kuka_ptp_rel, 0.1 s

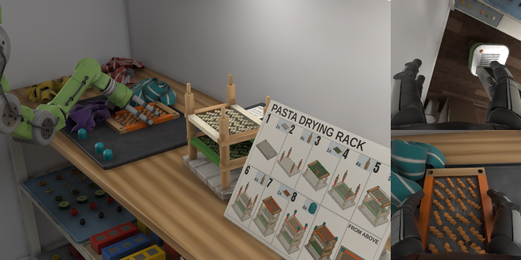R joints -14 3 40 64 129 83 -76, 683 -151 27, 66 -27 -71, -38 -93 0, 120, tips 18 -68 147, 18 68 147, -18 80 142, -18 -80 142. L joints 55 -52 92 77 106 163 141, 246 437 68, 0 0 -100, 0 -100 0, 126, tips 18 74 147, 18 -74 147, -18 -74 147, -18 74 147. Torso joints 691. Base. Camera -744 -1438 803, 73 55 -41, 58 -81 -5

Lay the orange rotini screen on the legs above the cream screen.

R: PTP_REL {A1 -0.02, A2 -0.06, A3 0.61, A4 0.20, A5 -0.22, A6 0.87, A7 -0.67}
R: GRIP(119.8)
